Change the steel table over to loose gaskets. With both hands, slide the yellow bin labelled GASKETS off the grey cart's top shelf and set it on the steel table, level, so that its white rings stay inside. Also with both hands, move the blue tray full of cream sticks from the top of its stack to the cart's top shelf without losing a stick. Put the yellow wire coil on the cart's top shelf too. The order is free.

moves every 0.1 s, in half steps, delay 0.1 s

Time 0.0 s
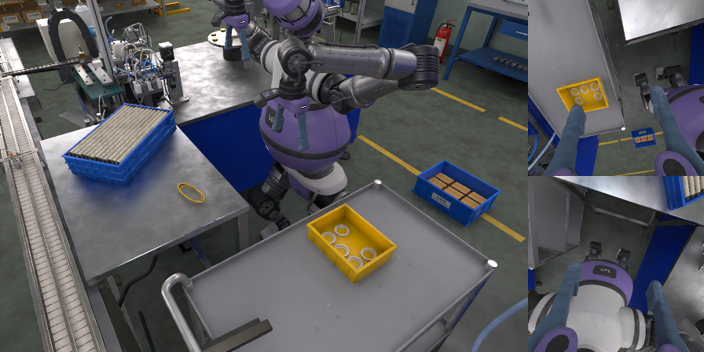C540 R475613543500600500443500582100e446573616 L516632446500600500443500582100e593590461

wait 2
L502500496500500502500
L506502490502500506500
L512502484502500508500e520512500
L516504478504500512500e526514502
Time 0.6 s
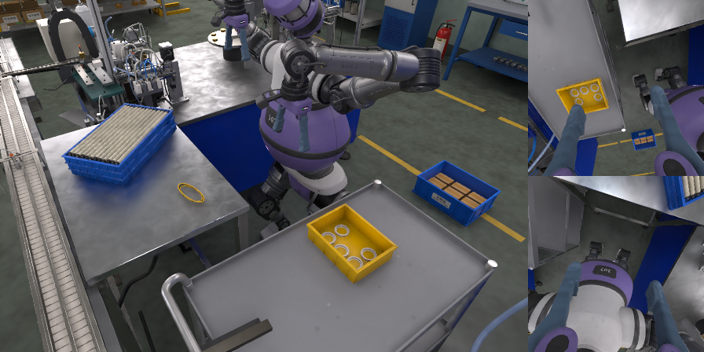C540 R475613543500600500443500582100e446573616 L517632445497600501443498582100e595591461

L516506472504500514500e532524498
L518510468504500518500e538532496
L520514464506500520500e542540494
L520518464506502524500e542548492
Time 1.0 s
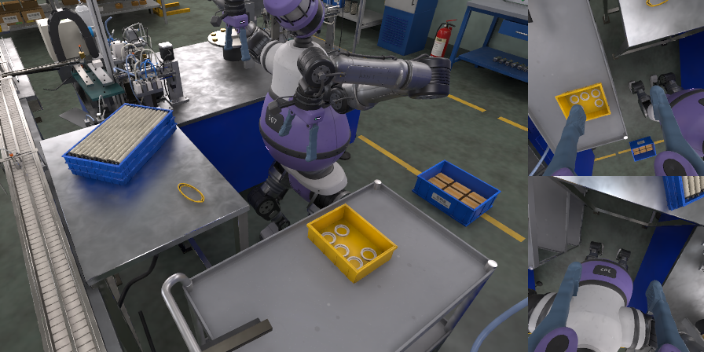C540 R475613543500600500443500582100e446574616 L521634438485599504444488582100e602596461

L516524464506504526500e542556492
L512530464506506528500e536564490
L504538464506508530500e532572488
L492542470506512532500e522578484
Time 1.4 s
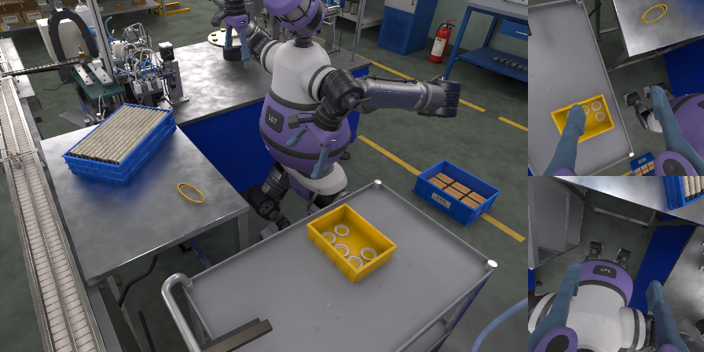C540 R475613543500600500443500582100e446573616 L524640430465593510451472583100e611609459

L478546476504516532500e512582482
L464548482502518532500e502586480
L446548490502520534500e488586476
L428544502500524536500e474586474
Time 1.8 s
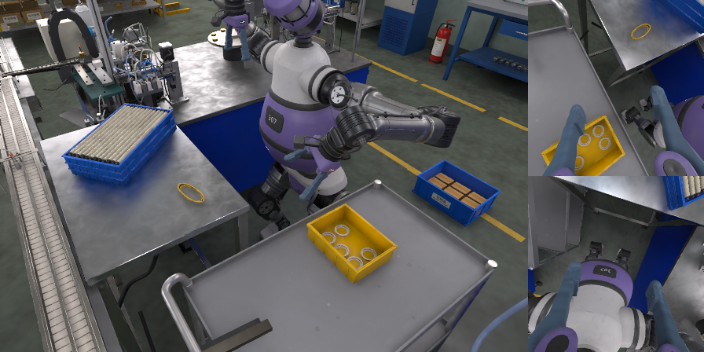C540 R475613543500600500443500582100e446574616 L518650425444581519471460587100e614627455

L414540514496526534500e460584470
L400532524494528532500e444572470
L390524536492532530500e430558470
L388520546492532526500e422548472
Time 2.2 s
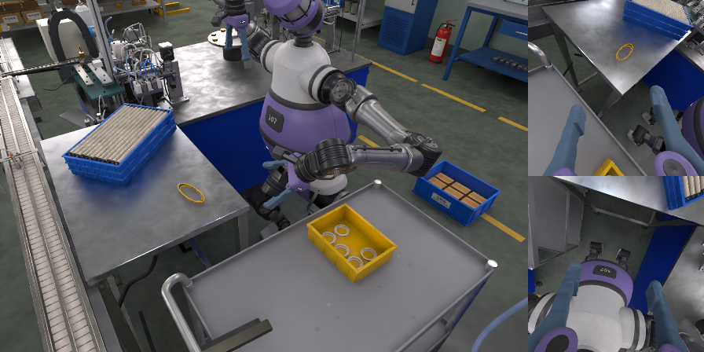C540 R475613543500600500443500582100e446573616 L497658429431565531501458591100e605646448

L390516554492532520500e414532474
L398512558488532512500e408514476
L406512558486532506500e404504480
L414512558486530500500e410494486
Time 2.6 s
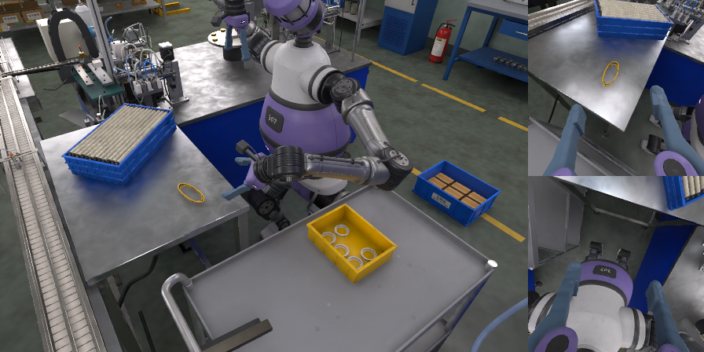C540 R475613543500600500443500582100e446573616 L474662441433560544530467590100e585653442

L424512554484528496500e410482490
L434508550480528492500e414466494
L442504546478526490500e416458498
L450502540476524490500e428458504
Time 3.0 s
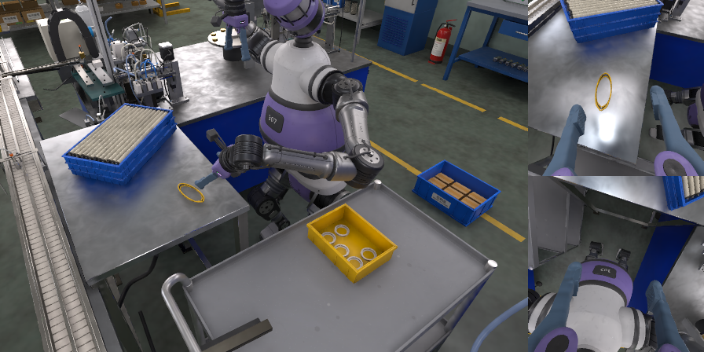C540 R475613543500600500443500582100e446573616 L457664453447569549549477584100e565649440

L458500534474520490500e434452506
L464496528474518490500e440452510
L470494520474516490500e444454514
Re500500500 L476490514476514490500e456450514
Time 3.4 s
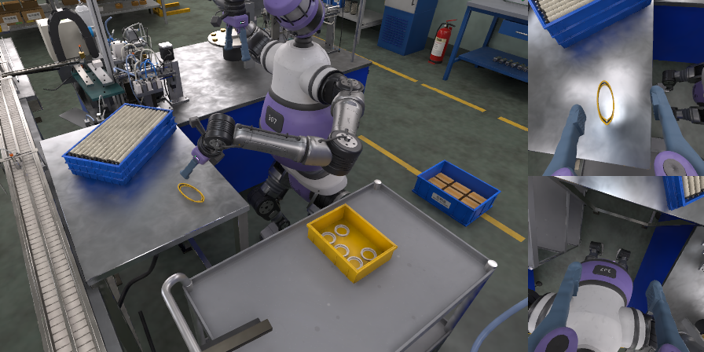C540 R475613543500600500443500582100e446573616 L448663460460581542560489579100e549640441

L482490508480510492500e462456514
L484488506482508494500e472458514
L488494504484506494500e478472512
L490492502486504496500e480476510
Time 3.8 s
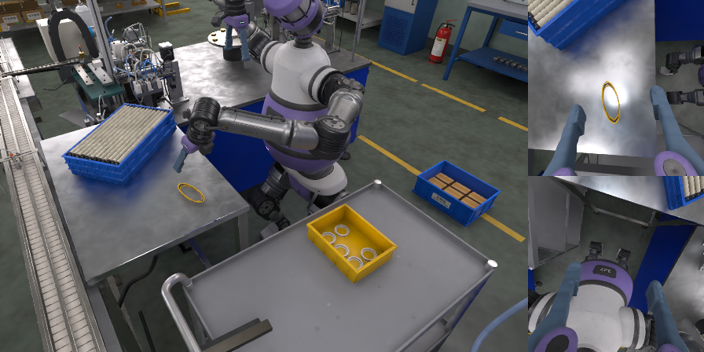C540 R475613543500600500443500582100e446574616 L444661462468589532566497575100e541630445

L494496500490504498500e492486506
L498498500
hold
hold
L500512500500500500462
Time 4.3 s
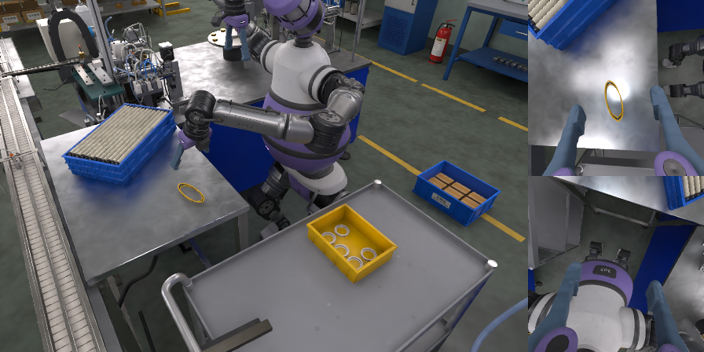C540 R475613543500600500443500582100e446573616 L443661462470591527568500574100e538626446

L500526500500500500460
L500550500500500500460
L500568500500500500460
L502576500500500500465e506528494
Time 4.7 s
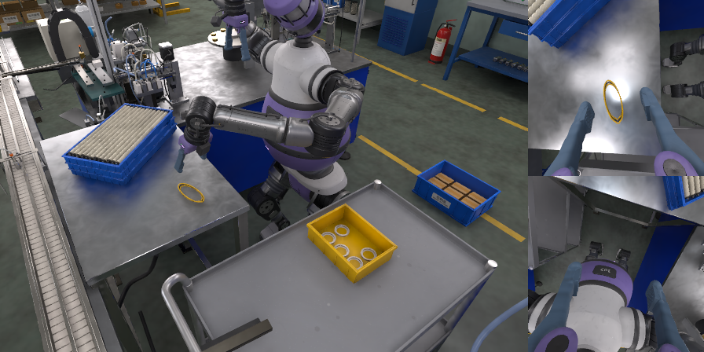C540 R475613543500600500443500582100e446573616 L443666462470591527568500574061e538629446

L500572500e504522496
L500556500
L502536500
L500514500
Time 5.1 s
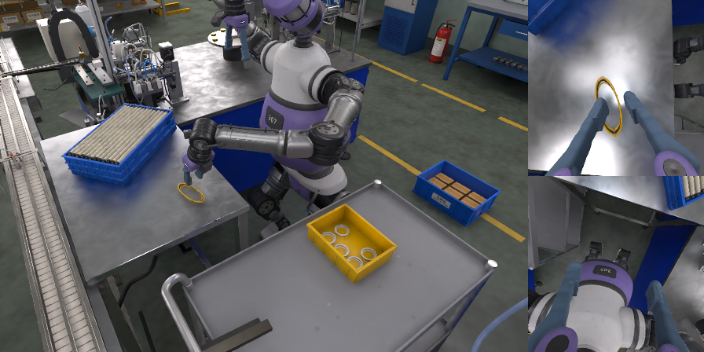C540 R475613543500600500443500582100e446574616 L443682462470592527568500574026e539635445

L500504500
hold
hold
L500506500
L498514500
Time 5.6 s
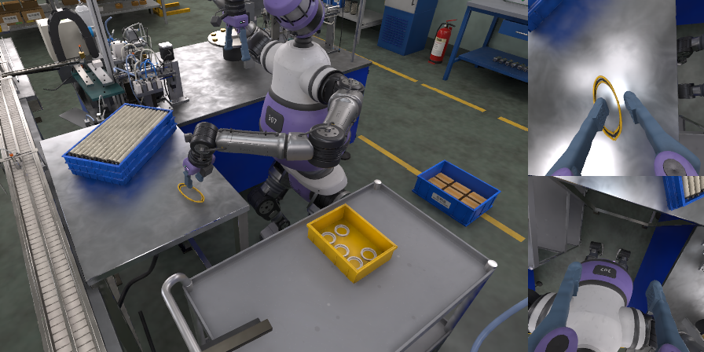C540 R475613543500600500443500582100e446574616 L443684462470591527568500574026e539636444

L498522500
L496528500
L498526502
L500520502
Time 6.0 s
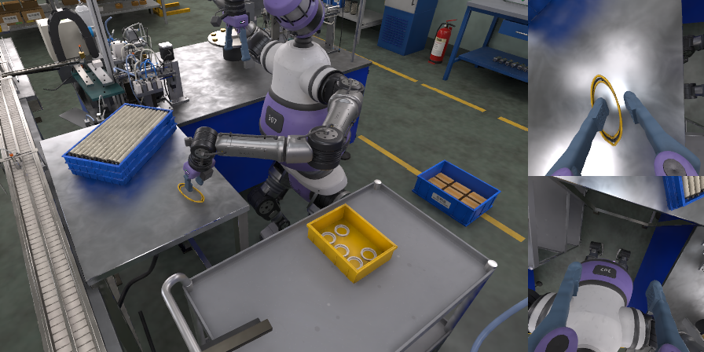C540 R475613543500600500443500582100e446574616 L442688462470591527568500574026e539638445

hold
hold
L498504500500500500474
hold
hold
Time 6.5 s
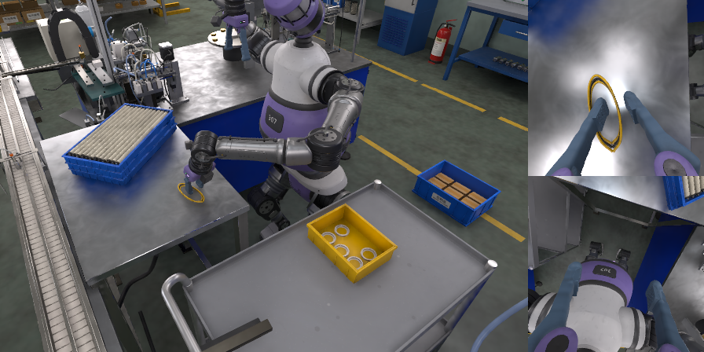C540 R475613543500600500443500582100e446574616 L442690463470591527568500574026e539639445

hold
hold
L500500500
hold
hold
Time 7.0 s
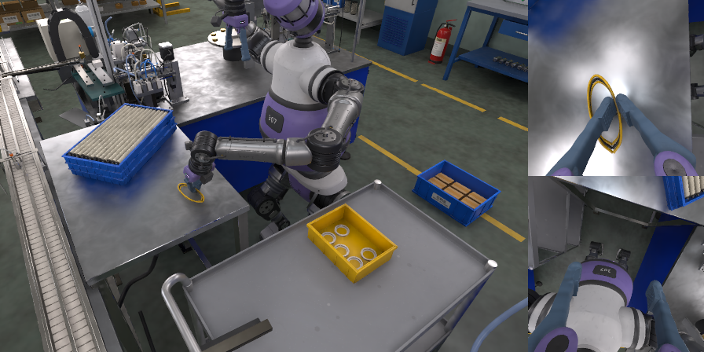C540 R475613543500600500443500582100e446574616 L442691463470591527568500574003e539639445

R502508490496498502493 L500490500
R506518478494494502486 L504478500
R514534462488488504500 L514470498
R520548446482484506492 L528470496
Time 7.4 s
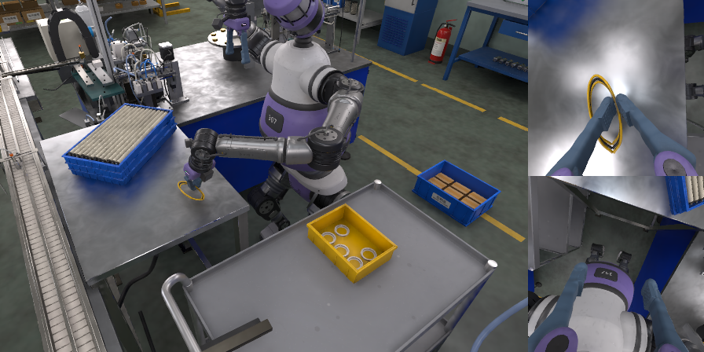C540 R476616539499600496441502580086e446574615 L443688463470591527568500574003e539638444

R522558432476480508500e500508468 L552474492
R526566422474476510493e504508462 L574482490
R528570418472476510500e502512456 L592490488
R528570418472476508493e502516454 L604496486502502498500
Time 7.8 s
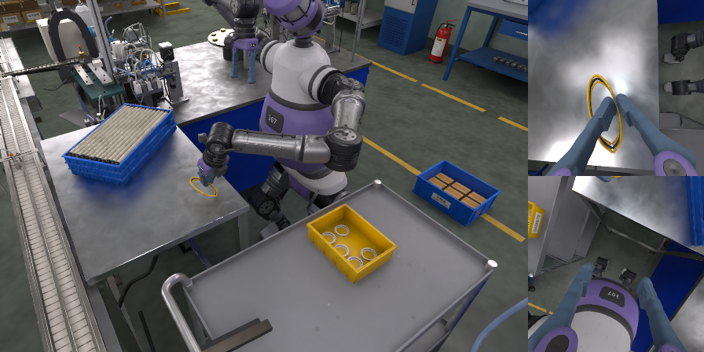C540 R481629524494598479428511569071e446576607 L456683461469591527567501574003e550636441

R526568418472476508500e506518452 L608500486
R528568418472476510493e510518450 L608502488
R528570418472476510500e512518448 L610500486500502498500
R528568416470476510493e516520446 L610500486
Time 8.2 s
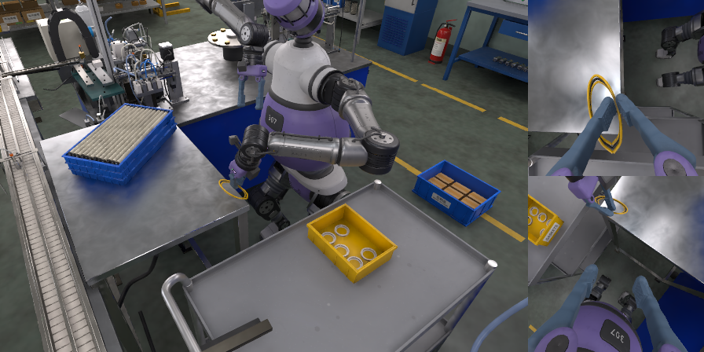C540 R487645506494591458416518551057e447580596 L480683458470591527568500573003e573637440

R528568416470476510500e520522444 L608500486
R528568418472476510493e526524442 L608500486
R526568418472476508500e530528442 L608500486502504500500
R526568418470476508493e532534440 L610502486
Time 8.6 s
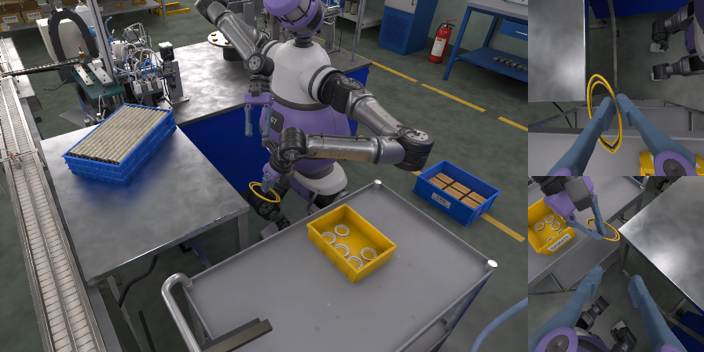C540 R494660487497580439407520531043e452585583 L504682455470591527568500573003e597638445

R528568418470476510500e522550436 L608500486
R528566420472476510500e494584434 L608500486500502498500
R526560428476478508500e476602444 L608500486
R520550440478482506500e472608456 L608500486
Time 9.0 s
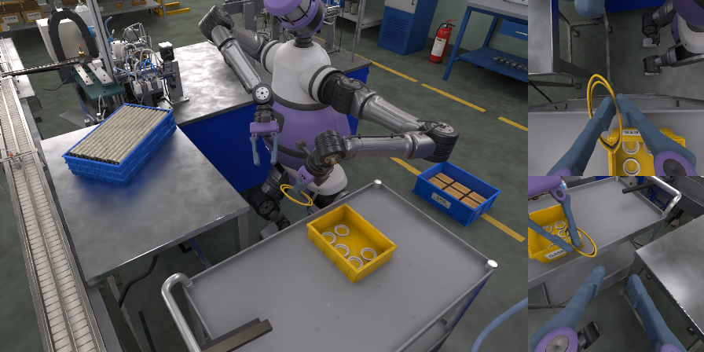C540 R500675470505566425402517509036e456597569 L528683452470591528570501572003e618640457

R514534456482488506500e472594472 L608500486
R508520472488492504500e478572484 L608500486500502498500
R500510486e488538494 L608502484
L608506484
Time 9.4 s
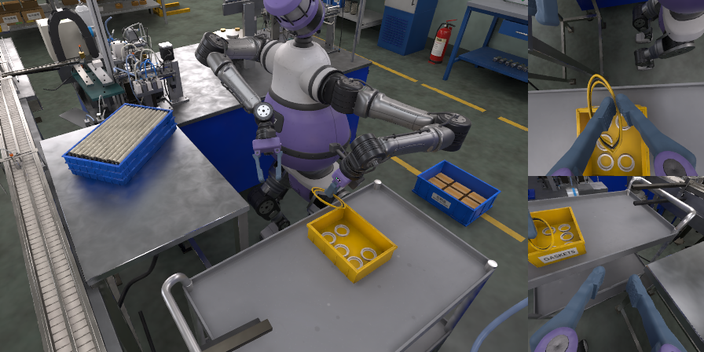C540 R503682462510558419401515498036e451616562 L551683449471591528570500571003e634642473

L606514484500502500500e540512570
L604522486e532512564
L600534486e526506558
L596542488e518506548
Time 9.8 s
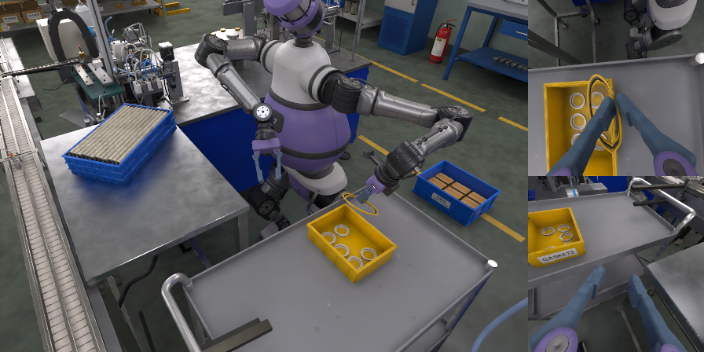C540 R503682462510558419401515499036e450618562 L575686446471591528571501571003e643645488

L586550488500502498500
L572556490
L552560492
L532560496
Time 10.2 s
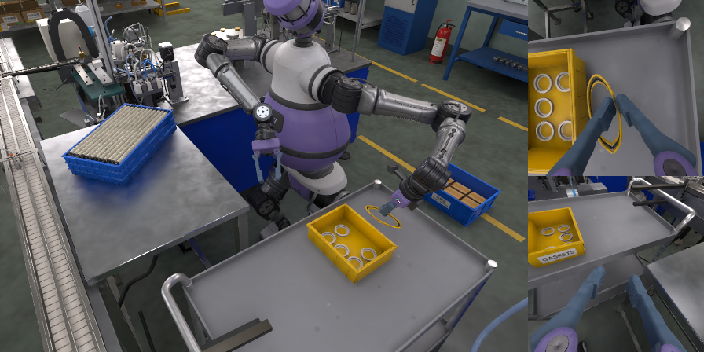C540 R503682462510558419401515499036e450618562 L592698443471591529571500570003e646646497

L516554498
L504542498e500514502
L500526500
L500514500500500500516
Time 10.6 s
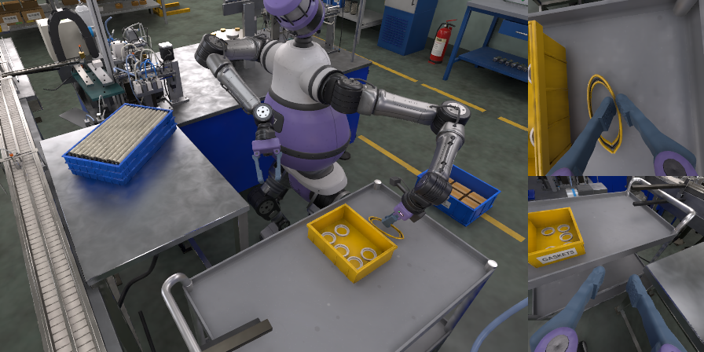C540 R503682461510558419401515499036e450618562 L595709443472591529571500570003e647648498

L500506500
hold
hold
hold
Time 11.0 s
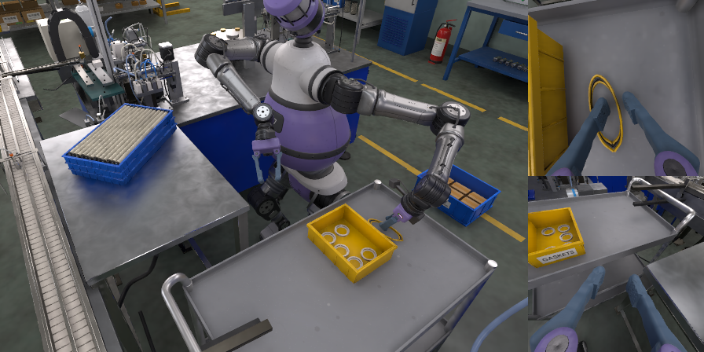C540 R503682461510558419401515499036e450618562 L595710443472591529571500570022e646648498

hold
L500492500
L500482498500498498500
L498470496500492496503
L494462490502488496500
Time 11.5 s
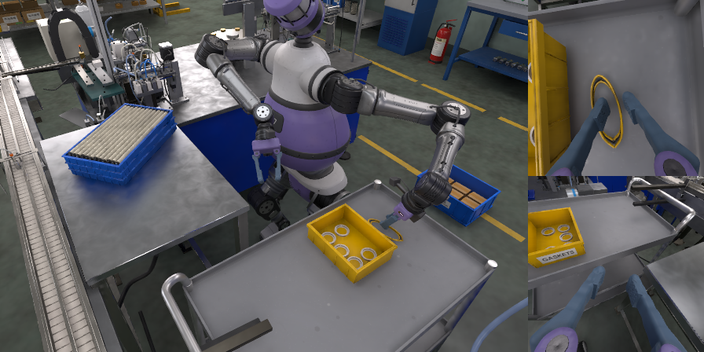C540 R503682461510558419401515499036e450618562 L595707443472592529570499571022e646648498

L492458484504482494500
L490460480506474490500
L488464474508470488500
L486468470508468488503
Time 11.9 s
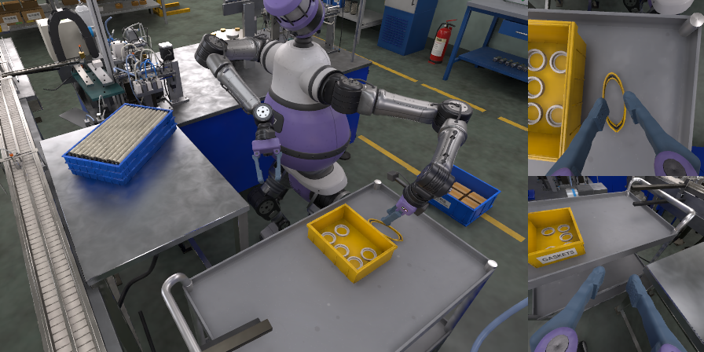C540 R503682462510558419401515499036e450618562 L594698439473593527557493582025e646644496

L484476466506466486500e486490464
L482482462506466486500e484494462
L482486460506468488500e482494460
L482488460506468488500
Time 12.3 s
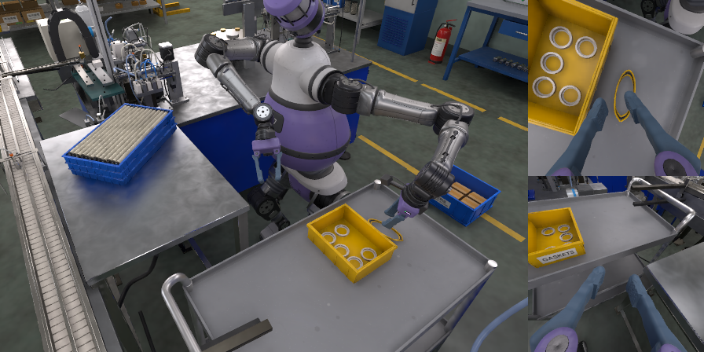C540 R503682462510558419401515499036e450618562 L590693431476594525534483593028e643642488

L480488460506468486500
L480488458506468486504
L480490458506466486500
L480490458506466488505
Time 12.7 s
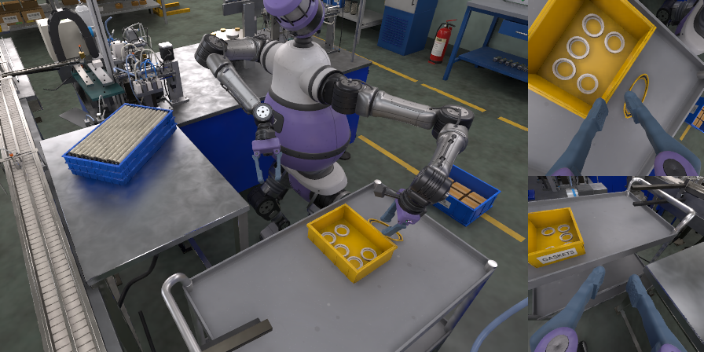C540 R503682462510558419401515499036e450618562 L586690422479595525508476597030e638640479

L480488460506468488500
L482488460506468486500
L482494460506466486500
L482500460506466486503
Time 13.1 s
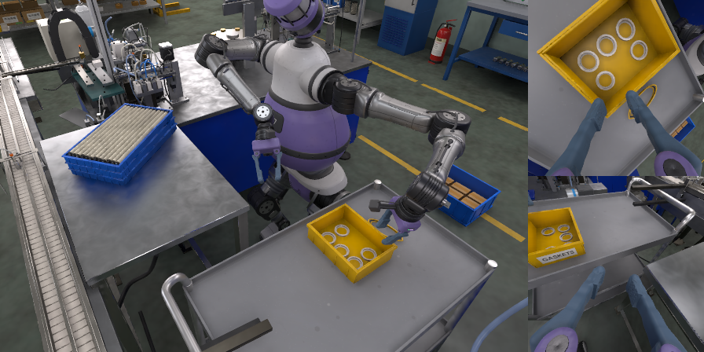C540 R503682462509558419401515499036e450618562 L581688413483595525480472594033e632638470

L482506460506468486500
L482512462506470488500
L484514468506472490500
L488514474504476490500
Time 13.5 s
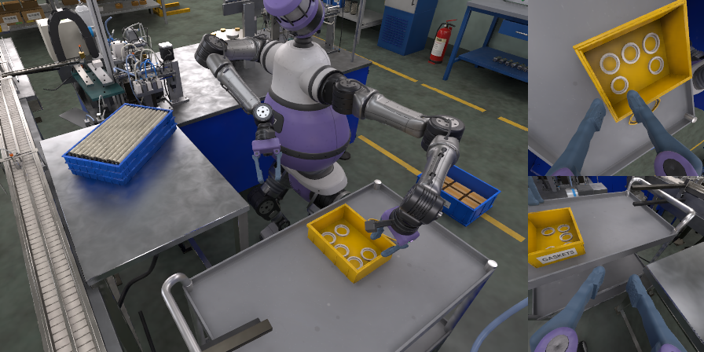C540 R503682461509558419401515499036e450618562 L577690404486595526456470585036e624638461

L492512480502482492500
L494508488500490496500
L498504494500496498500
hold
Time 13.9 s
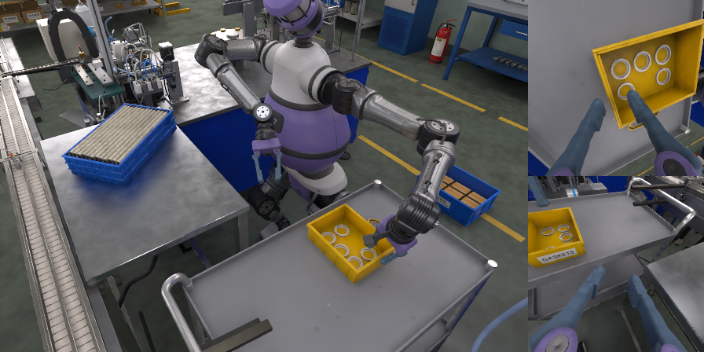C540 R503682461510558419401515499036e450618562 L576692401487596526445471578036e619639457

hold
L500506502
L500516502
L498530502
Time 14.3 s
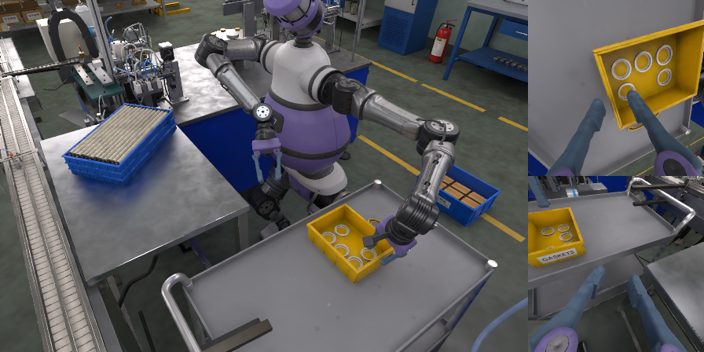C540 R503682462510558419401515499036e450618562 L576693401488596526444471578036e619639457

L498542502
L498548500
L498546500
L500534500
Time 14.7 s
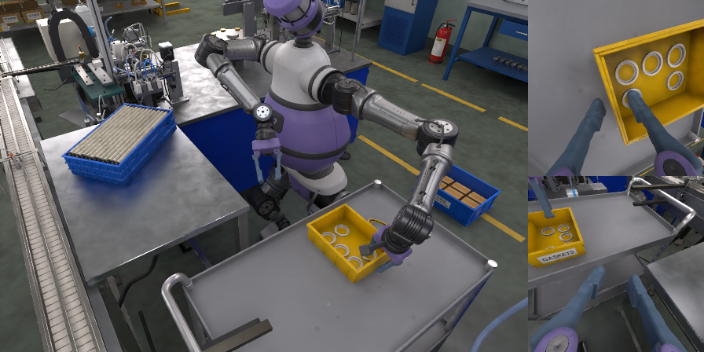C540 R503682462510558419401515499036e450618562 L575702401488596527445471578036e619639457

L500522502
hold
L500502500
L500500500500500500464
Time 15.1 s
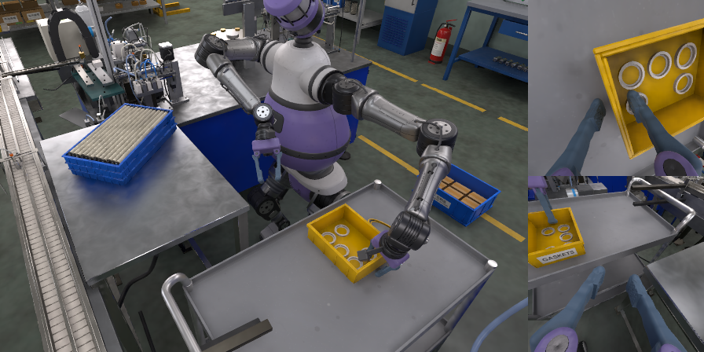C540 R503682462510558419401515499036e450618562 L575706401488596526445471578036e618639456

hold
hold
hold
hold
hold
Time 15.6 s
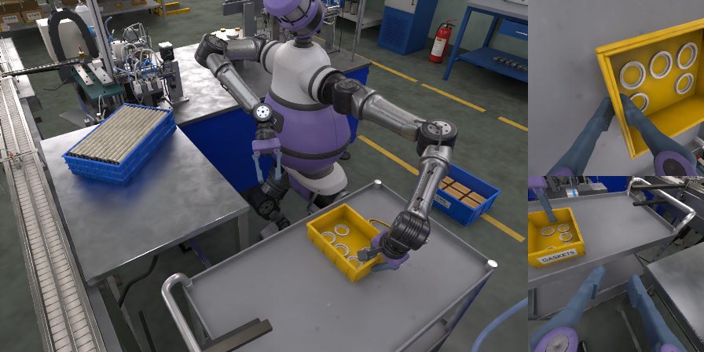C540 R503682461510558419401515499036e450618562 L575706401488596526445471578004e618639456

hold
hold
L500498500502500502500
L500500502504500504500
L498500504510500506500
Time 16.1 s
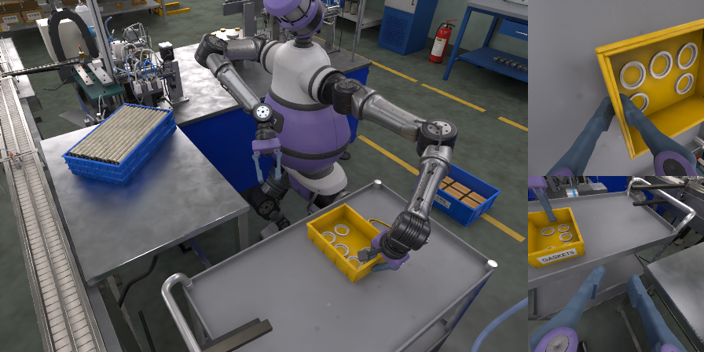C540 R503682461510558419401515499036e450618562 L575706401487595527445470578003e618639456

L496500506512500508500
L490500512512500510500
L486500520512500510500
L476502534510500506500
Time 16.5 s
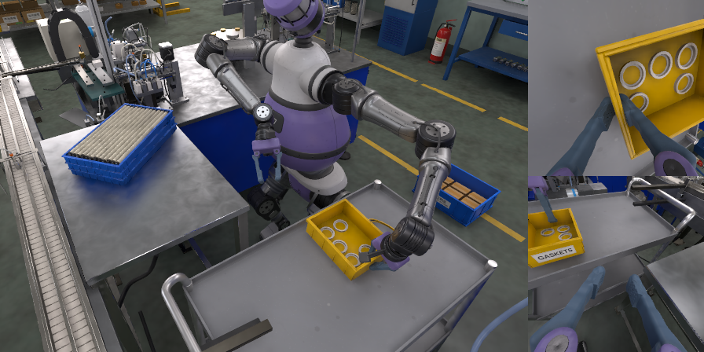C540 R503682461510558419401515499036e450618562 L574706403482592535447461575005e617640455

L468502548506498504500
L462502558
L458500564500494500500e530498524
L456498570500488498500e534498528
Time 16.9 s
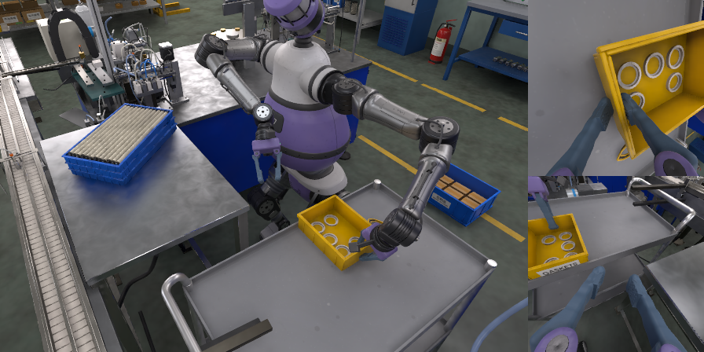C540 R503682461510558419401515499036e450618562 L568706412479591536446459573012e620638458

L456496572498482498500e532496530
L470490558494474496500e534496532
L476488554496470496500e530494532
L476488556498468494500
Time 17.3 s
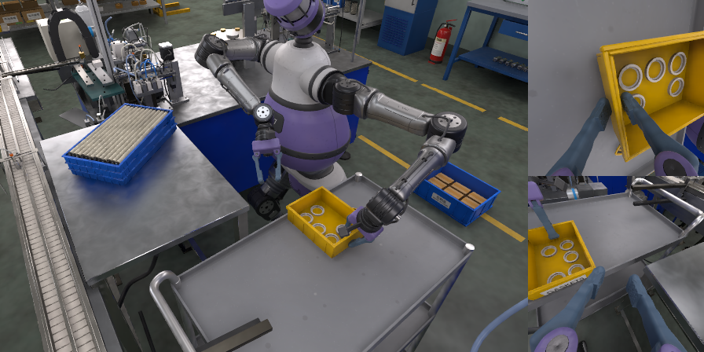C540 R503682461510558419401514499036e450618562 L561705424477593528433464565018e627638465

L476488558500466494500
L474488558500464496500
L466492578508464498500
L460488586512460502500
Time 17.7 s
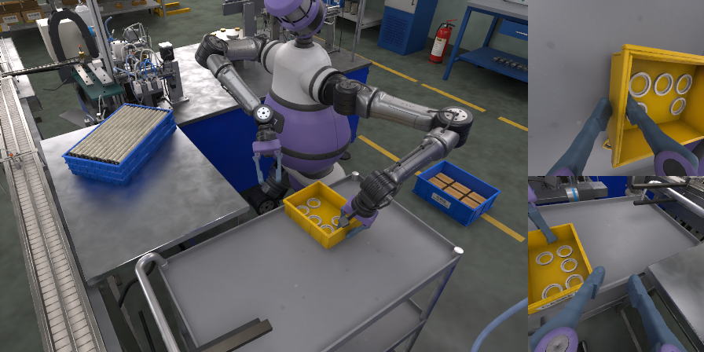C540 R503683460509558419401514499036e450618562 L559703428477596513417474549014e633636471

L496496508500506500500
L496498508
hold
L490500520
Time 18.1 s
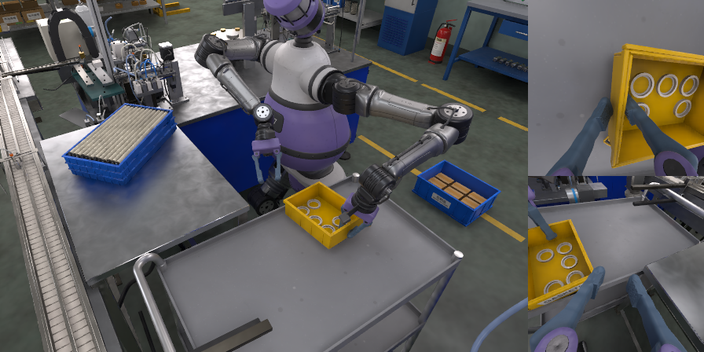C540 R503682461509558419401515499036e450618562 L560702427479598508417479552012e633635472

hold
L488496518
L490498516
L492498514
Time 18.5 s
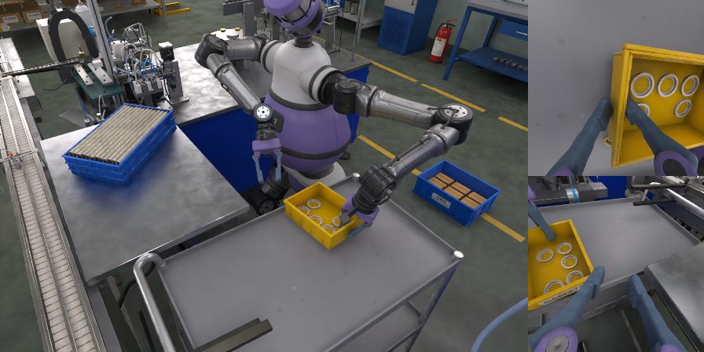C540 R503682461509558419401514499036e450618562 L560702427479598508417478552011e633635472

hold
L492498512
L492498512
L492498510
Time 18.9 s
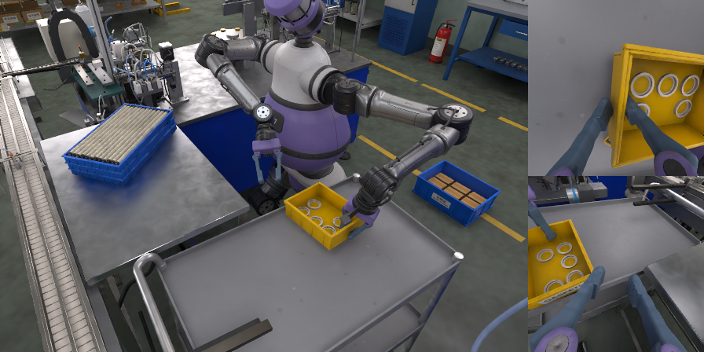C540 R503682461509558419401514499036e450618562 L560703426479597508417478552011e633635472

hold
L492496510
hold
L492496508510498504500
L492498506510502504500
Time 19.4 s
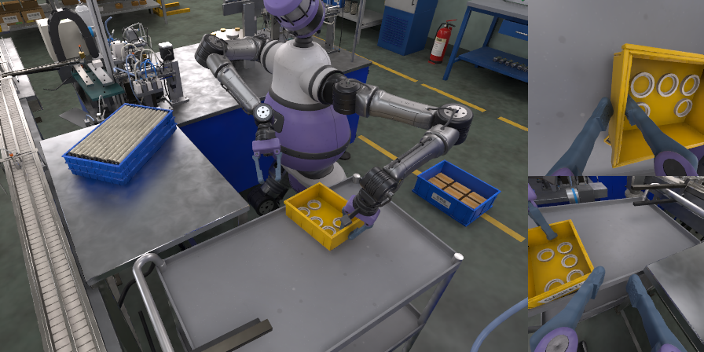C540 R503682461509558419401515499036e450618562 L560703426479597509417478552011e633635471

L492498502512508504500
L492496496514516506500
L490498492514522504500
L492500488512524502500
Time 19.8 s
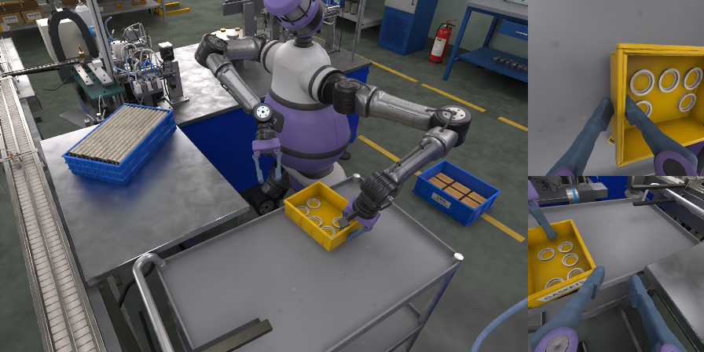C540 R503682461509558419401515499036e450618562 L560703425480597516423474559008e631636469

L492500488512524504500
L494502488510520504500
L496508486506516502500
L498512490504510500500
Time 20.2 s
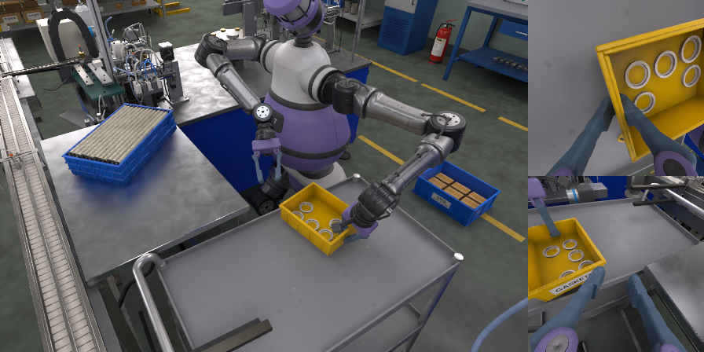C540 R503682462510558419401515499036e450618562 L559703423483595527436469570004e625637463

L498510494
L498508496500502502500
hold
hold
